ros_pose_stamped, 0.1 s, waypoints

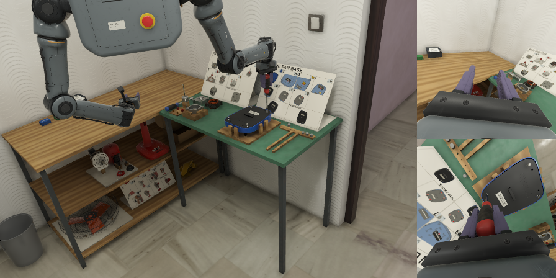R 413 -574 239, 0 0 -100, -23 97 0, 30. L 458 119 272, 99 -8 -6, -8 -100 0, 50. Base. Camera -1214 -107 933, 86 -7 -51, -14 -98 -11
right_pose: {position: {x: 0.4129, y: -0.5743, z: 0.2392}, orientation: {x: 0.116, y: -0.993, z: -0.001, w: 0.002}}
right_gripper: {position: 0.0304}
left_pose: {position: {x: 0.4580, y: 0.1187, z: 0.2716}, orientation: {x: 0.728, y: -0.030, z: 0.685, w: 0.028}}
left_gripper: {position: 0.0496}
base: {forward: 0.0000, left: 0.0000, turn_left: 0.000}

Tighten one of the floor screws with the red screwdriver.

right_pose: {position: {x: 0.4129, y: -0.5743, z: 0.2332}, orientation: {x: 0.115, y: -0.993, z: -0.002, w: 0.001}}
right_gripper: {position: 0.0003}
left_pose: {position: {x: 0.4578, y: 0.1188, z: 0.2716}, orientation: {x: 0.727, y: -0.032, z: 0.685, w: 0.030}}
base: {forward: 0.0004, left: 0.0003, turn_left: 0.000}
